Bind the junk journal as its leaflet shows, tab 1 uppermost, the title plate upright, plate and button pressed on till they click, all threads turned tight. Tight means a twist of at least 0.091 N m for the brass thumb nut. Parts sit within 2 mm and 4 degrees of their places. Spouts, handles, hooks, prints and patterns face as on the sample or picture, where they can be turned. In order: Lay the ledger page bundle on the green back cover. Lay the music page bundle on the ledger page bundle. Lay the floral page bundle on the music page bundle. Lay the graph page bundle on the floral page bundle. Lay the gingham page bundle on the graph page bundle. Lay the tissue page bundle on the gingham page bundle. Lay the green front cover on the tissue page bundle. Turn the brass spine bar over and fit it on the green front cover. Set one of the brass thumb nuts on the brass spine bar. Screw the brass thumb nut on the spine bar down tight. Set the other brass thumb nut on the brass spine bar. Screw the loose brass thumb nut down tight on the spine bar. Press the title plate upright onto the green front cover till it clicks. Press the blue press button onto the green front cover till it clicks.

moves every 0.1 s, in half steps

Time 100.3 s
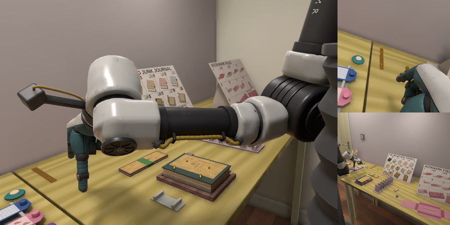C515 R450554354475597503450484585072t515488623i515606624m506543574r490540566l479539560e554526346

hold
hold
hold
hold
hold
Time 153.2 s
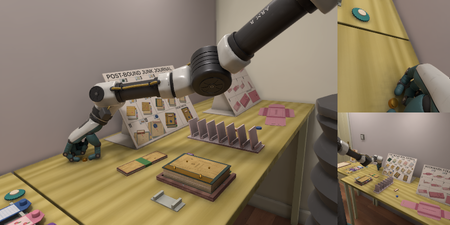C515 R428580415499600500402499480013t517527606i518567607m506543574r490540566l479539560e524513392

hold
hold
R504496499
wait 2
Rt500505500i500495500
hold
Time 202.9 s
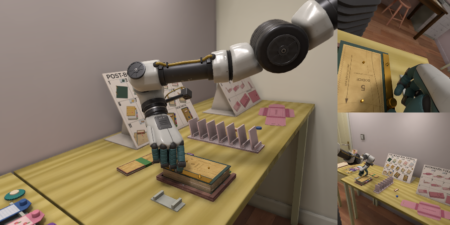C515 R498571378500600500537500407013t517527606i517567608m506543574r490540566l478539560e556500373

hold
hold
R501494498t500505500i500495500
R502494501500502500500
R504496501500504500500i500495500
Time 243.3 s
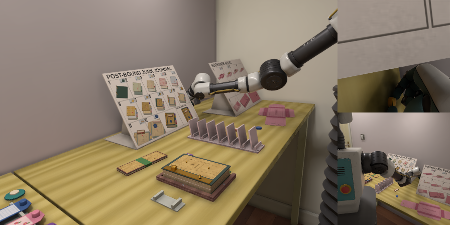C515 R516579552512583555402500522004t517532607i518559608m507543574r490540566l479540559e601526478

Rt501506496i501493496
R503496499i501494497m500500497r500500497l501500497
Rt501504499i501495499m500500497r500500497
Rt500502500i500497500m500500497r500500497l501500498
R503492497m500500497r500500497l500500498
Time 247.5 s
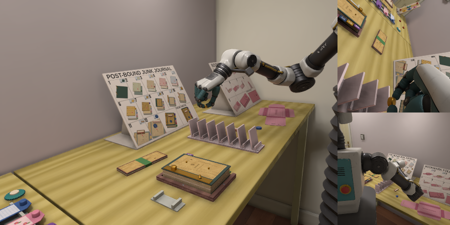C515 R529553461474596506421483442003t518533606i518558608m507545565r490542558l478541553e634533491

hold
hold
hold
R501492498
R501478498e501484498
R499460496e500470494
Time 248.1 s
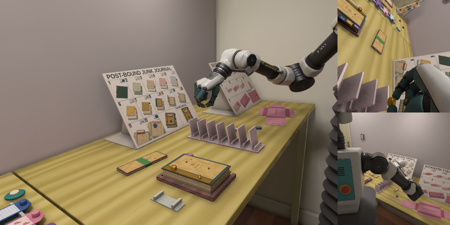C515 R529553461475597506421483442003t518533606i518558608m507545565r490542558l478541553e634532491

R501444496e500458494
R503444497e501454498
R501446498e501454498
R501452498e502458494
R501456498e502458494
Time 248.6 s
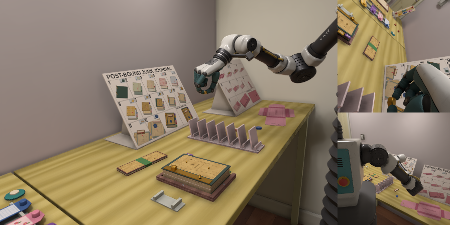C515 R529540461474596506421482442003t518533606i518558608m507545565r490542558l478541553e633521489

R501456498e502458494
R501462498e503462492
R501474496e506468489
R501492496
R501498498
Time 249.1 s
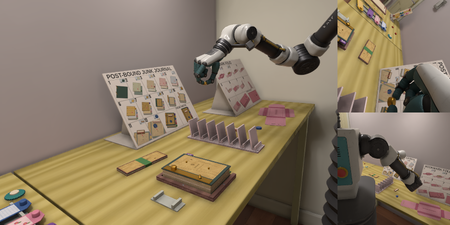C515 R529531461475597506421483442003t518533606i518558608m507545565r490542558l478541553e634513486

hold
hold
hold
hold
B501503500
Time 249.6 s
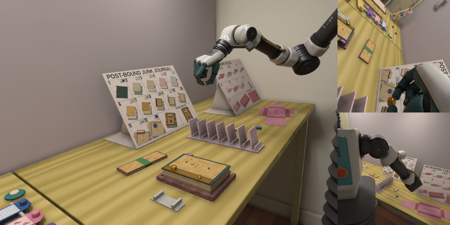C515 R529532461475597506421483442003t518533606i518558608m507545565r490542558l478541553e634514486

B503511500
B506522500
B509532500
B512540501
B514547501
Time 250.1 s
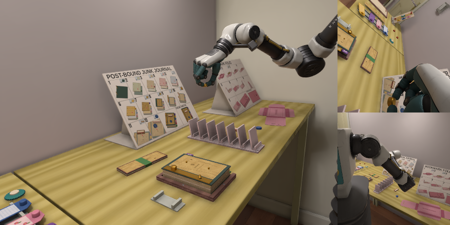C515 R527531450474596506421482442003t518533606i518558608m507545565r490542558l478541553e631514472

B516554501
B517558500
Rt499502499 B517561500
B518564501
B518564501
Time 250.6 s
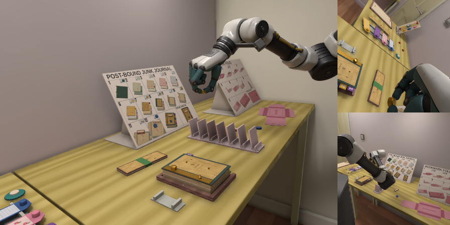C515 R521532418475597506421483441003t517533606i518558608m507545565r490542558l478541553e625514440

B519564501
B518560501
B516556501
B514551500
B512543500
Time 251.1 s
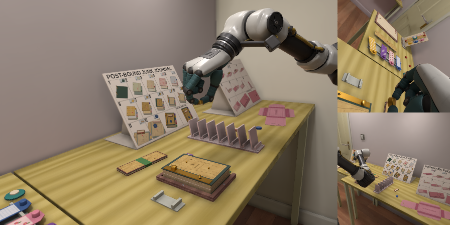C515 R513532380475597506421483441003t517533606i518558608m507545565r490542558l478541553e618513407

B510535501
B508527501
B506518500
B503508500
hold
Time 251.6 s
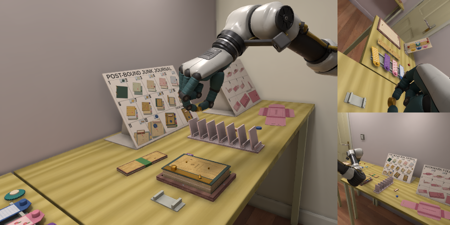C515 R511532366475597506421483441003t517533606i518558608m507545565r490542558l478541553e616513394

hold
hold
hold
hold
hold
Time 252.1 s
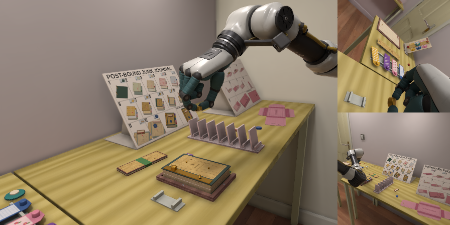C515 R511531367474596506421483441003t517533606i518558608m507545565r490542558l478541553e616514393

hold
hold
R503522499508496503500
R503546499513492506500
R501566496518490508500
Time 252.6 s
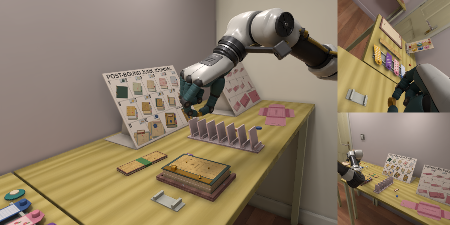C515 R511535367473596508422483439003t517533606i518558608m507545565r490542558l478541553e617516390

R501572496522488510500
R504576495524486510500
R503576497524486510500
R503578497525488508500
R501572496525488508500
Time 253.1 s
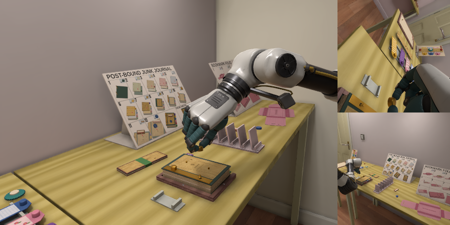C515 R511556368463590524432491428003t517533606i518558608m507545565r490542558l478541553e622526377

R504556495526488509500
R503536497525490508500
R503518497517494506500
R501508498508496503500
hold
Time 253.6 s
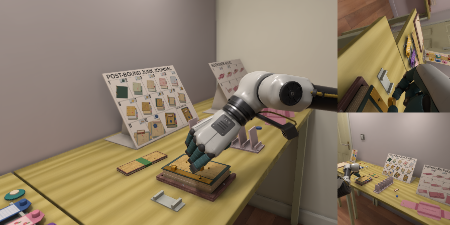C515 R511565367456583535438500422003t517533606i518558608m507545565r490542558l478541553e625530369

hold
hold
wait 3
R499496496
hold
hold
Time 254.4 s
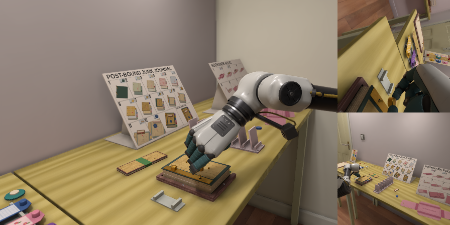C515 R511565367456583535438500422003t517533606i518558608m507545565r490542558l478541553e624530369

hold
R500504500495500502500
R499510502490500503500
R499512502492500504500
R500510500
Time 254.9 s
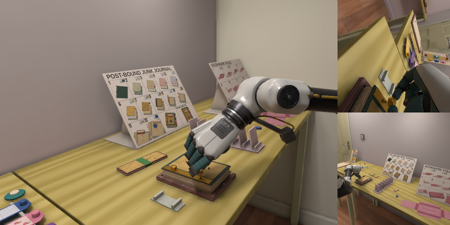C515 R511567368454583531438495422003t517533606i518558608m507545565r490542558l478541553e625529370

R501508498
R501506498
R501504498
R501504498t502502499
R501504498
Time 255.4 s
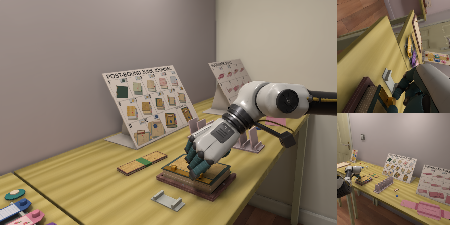C515 R511569368454583531438495422003t518533607i518558608m507545565r490542558l478541553e625530370

R501504498
hold
Rt500503499i501496498
Rt500503498i501495497m500500499r500501499l500500499
Rt500504498i501494497l500501499
Rt501505498r500501498
Rt501502499i501497498r500500499
Rt500500501i500500501m500500501r500499501l500499501
Rt500497500i500502500
Rt500495500i499504500
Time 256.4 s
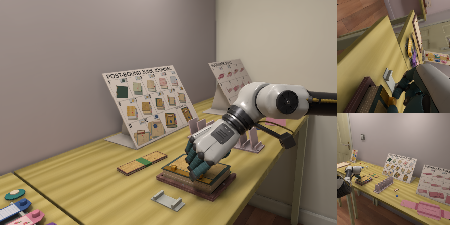C515 R511570368454583531438495422004t517533606i518559608m507545565r490542558l478541552e625530370

Rt500493500i499508499m500500502r500500502l500500502
Rt500496500m500499505r500499504l500500503
Rm500499507r500499504
Rr500499505l500500503
R501496498496500494500i500500501m499500504r500499503l501500502
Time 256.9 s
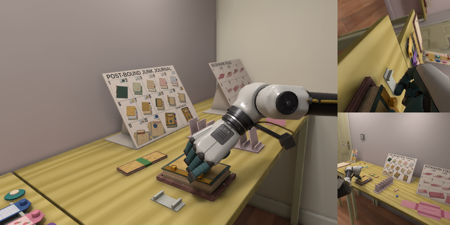C515 R511570368454583531438495422013t517527606i517567607m507543572r490541563l478541556e625530370

R501496498489500483500r500500502
R500494500485500476500r500500502l501499503
R498496499482500473500m500500501
R498496499482498473500
R500496500482498473500
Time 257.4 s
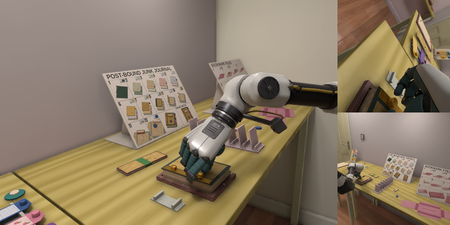C515 R511570367471594519437497422013t517527606i517567608m506543574r490540566l479540560e617527374

R501496498482498473500
R500496500483500471500
R500496500483500471500
R500496500482500473500
R501496498484490478500
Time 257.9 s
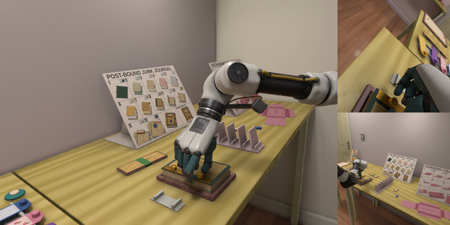C515 R512570367495600504437500422013t517527606i517567608m506543574r490540566l479540560e606522376

R501496498491476489500
R501496498499456497500
R501496496502434501500
R501496496500420500500
R501496496500414500500
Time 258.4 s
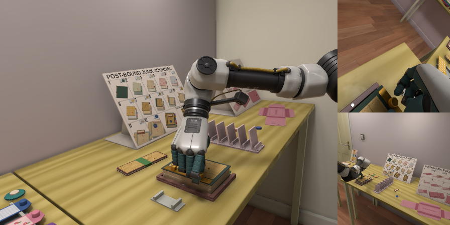C515 R512570367500600500476500403013t517527606i517567608m506543574r490540566l479540560e591516373

R501496496500414500500
R501496496500416500500
R503494497501432498500
R505494498503462499500
R505496498502486501500
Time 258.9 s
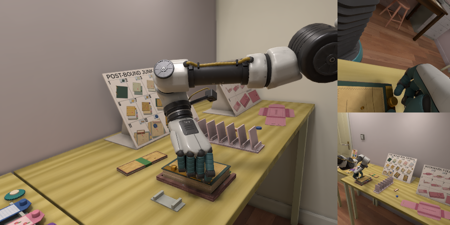C515 R512570366501600500536500407013t517527606i517567608m506543574r490540566l479540560e572503362

hold
hold
hold
hold
Rt500505500i500495500
